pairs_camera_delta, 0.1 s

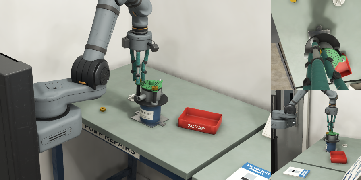R 13 -47 1859, -2 91 41, 10 -41 91, 23. Base. Camera 912, 2 -91 -42

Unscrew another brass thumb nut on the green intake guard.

position x=+1 y=+0 z=-1 rotation rx=+0.5 ry=-20.6 rz=-9.0 grip=-10 | base forward=+0 left=+0 turn_left=+0.0
